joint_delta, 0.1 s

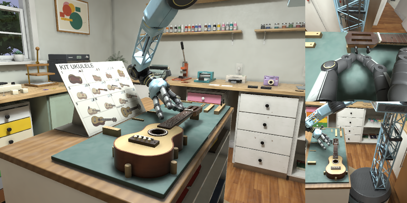R joints -30 104 -52 68 -121 -97 60, 535 18 68, -81 6 -58, 7 100 1, 0, tips 0 -11 176, 30 118 163, 0 9 178, -30 119 161. Torso joints 885. Base. Camera 197 908 307, 46 -86 -22, -88 -47 1

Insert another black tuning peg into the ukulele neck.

R497499501507500503496501t500501500i500503497m500498499r500499502 B500500500
